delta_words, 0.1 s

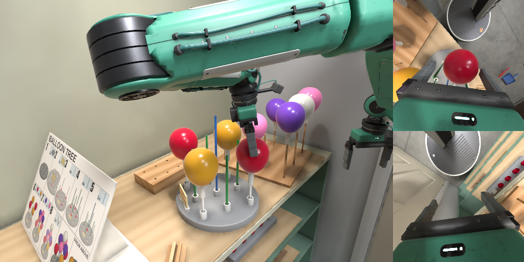R 535 447 709, 0 100 0, -100 0 -1, 110. L 147 320 648, 18 98 -4, -14 -2 -99, 110. Base. Camera 569, -2 39 92, 100 5 0

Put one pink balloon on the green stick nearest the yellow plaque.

R right 0 L right 6 up 34 away 24 tipleft 1 B500500500
